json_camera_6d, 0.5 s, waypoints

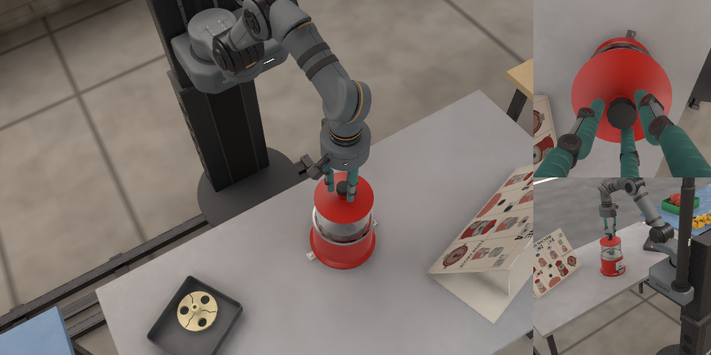R 176 21 1204, 11 54 83, -99 0 13, 42. Base. Camera 1305, -11 -54 -83
{"arm": {"position": [0.176, 0.021, 1.204], "rotation": [-0.072, 0.841, -0.536, -0.992, -0.003, 0.128], "gripper": 0.042}, "base": [0.000, 0.000, 0.000]}

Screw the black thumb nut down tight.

{"arm": {"position": [0.175, 0.022, 1.204], "rotation": [-0.078, 0.841, -0.535, -0.991, -0.009, 0.132], "gripper": 0.019}, "base": [0.000, 0.000, 0.000]}
